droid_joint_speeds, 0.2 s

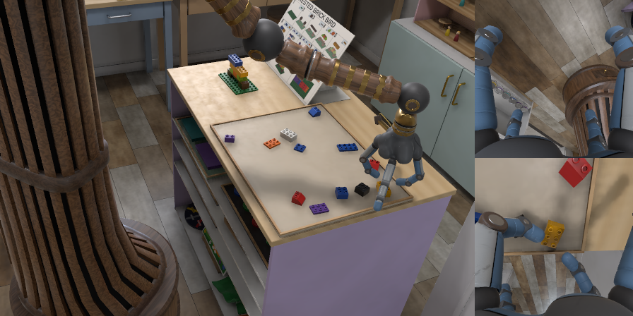R joints 40 37 50 56 -27 -83 7, 371 -848 832, 0 0 -100, 5 -100 0, 46, tips 0 -33 162, 146 0 158, 0 33 163, -146 0 157. L joints -32 24 105 68 -26 -64 85, 429 492 641, 0 0 -100, 85 -53 0, 195, tips 0 110 179, 110 0 179, 0 -110 179, -110 0 179. Torso joints 572. Base. Camera -848 -930 1787, 71 33 -62, 46 -89 5

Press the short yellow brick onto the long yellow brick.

[0.00, 0.00, 0.00, 0.00, 0.00, 0.00, 0.00, 0.76, 0.000, 0.000, 0.000, 0.000, 0.000, 0.000, 0.000, 0.000, 0.000, 0.000, 0.000, 0.000, 0.00, 0.00, 0.00, 0.00, 0.00, 0.00, 0.00, 0.00, 0.000, 0.000, 0.000, 0.000, 0.000, 0.000, 0.000, 0.000, 0.000, 0.000, 0.000, 0.000, 0.000, 0.000, 0.000, 0.00]
